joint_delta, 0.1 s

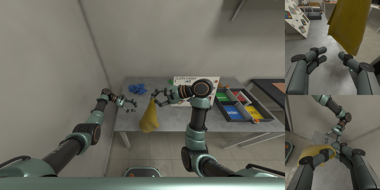R joints 18 -1 128 52 -112 11, 461 -62 1201, 25 74 -62, 82 18 54, 0, tips 0 -4 143, 12 5 145, -12 4 144. L joints 36 3 46 66 -102 -14, 542 62 991, -22 -89 -40, -97 24 0, 26, tips 0 22 146, 12 -21 146, -12 -21 146. Torso joints 851. Base. Head 0 49. Camera 133 0 1610, 66 0 -75, 0 -100 0

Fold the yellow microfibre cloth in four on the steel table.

R500501500501501500500t500514492i500489495m500489495 L503495494500498497506t500505500i500495500m500495500 B500500500
